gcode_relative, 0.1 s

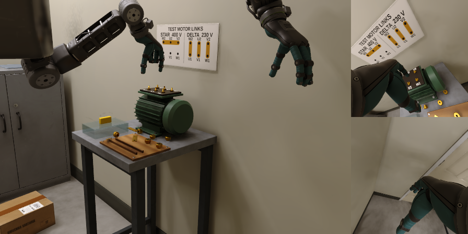R 629 -68 286, 3 3 -100, -7 -100 -3, 96, tips 15 -12 123, 21 106 124, 4 106 125, -13 107 122. L 466 419 260, -3 6 -100, -90 -44 0, 56, tips 15 2 124, 16 -94 125, 6 -44 75, -10 -41 66. Base. Camera 31 -580 370, 46 85 -26, 88 -47 2

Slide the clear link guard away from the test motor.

T2 G91 G1 X-11.9 Y9.8 Z-12.4 A3.5 B1.4 C-0.6 S48.4
T2 M100 (thumb) 0.0 8.2 -0.8
T2 M100 (index) 0.0 -9.9 -0.7
T2 M100 (middle) 0.0 0.0 1.0
T2 M100 (ring) 0.0 1.0 1.0
